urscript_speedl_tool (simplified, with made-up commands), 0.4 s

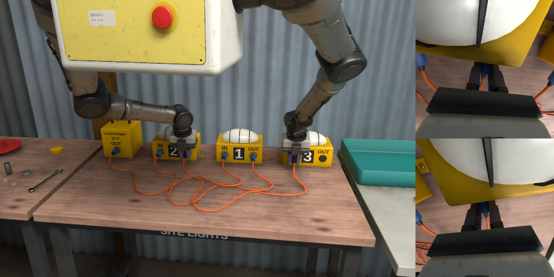R 308 544 1137, 3 97 23, 99 0 -15, 18. L -98 543 1197, 4 97 24, 99 0 -15, 18. Base. Camera 589, -1 37 93, 100 2 0

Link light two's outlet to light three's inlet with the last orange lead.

right: speedl(in_tool([0.007, 0.001, 0.003, 0.01, 0.00, 0.00]), a=5)
right: rq_move(165)
left: speedl(in_tool([0.008, 0.000, 0.002, 0.00, -0.01, 0.00]), a=5)
left: rq_move(165)
set_base([0.000, 0.000, 0.000])
